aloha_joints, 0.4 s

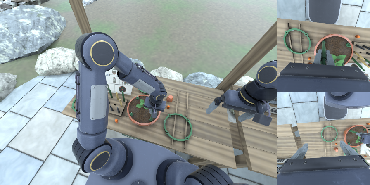R joints -35 -8 -24 110 -23 82 15, 321 -260 483, 0 0 -100, 0 100 0, 110. L joints -24 41 8 114 -36 41 62, 363 20 261, 0 0 -100, 0 100 0, 15. Torso joints 577. Base. Camera 42 19 900, 56 16 -81, 28 -96 0
[-0.426, 0.718, 0.148, 1.997, -0.626, 0.723, 1.081, 0.13, -0.613, -0.138, -0.427, 1.928, -0.406, 1.424, 0.269, 1.00, 0.577, 0.000, 0.000, 0.000]

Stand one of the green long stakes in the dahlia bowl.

[-0.432, 0.739, 0.131, 2.003, -0.645, 0.692, 1.095, 0.00, -0.613, -0.138, -0.427, 1.928, -0.406, 1.423, 0.269, 1.00, 0.576, 0.000, 0.000, 0.000]
